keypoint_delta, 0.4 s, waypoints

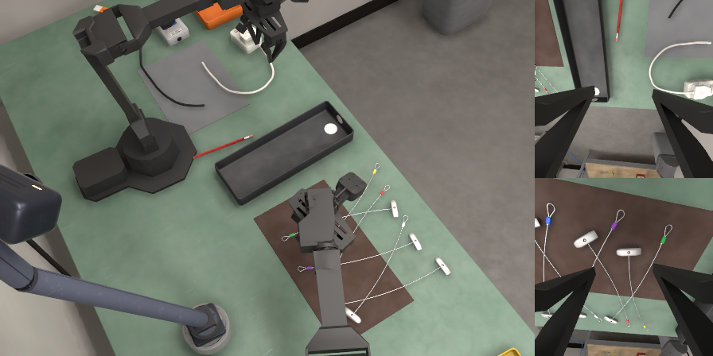R 62 1128 475, 4 100 5, -68 -1 73, 66. L -51 973 870, 2 100 -8, -47 8 88, 66. Camera 1217, -4 87 48, 100 5 0

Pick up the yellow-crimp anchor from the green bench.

R499534511504498500496501492 L500500500
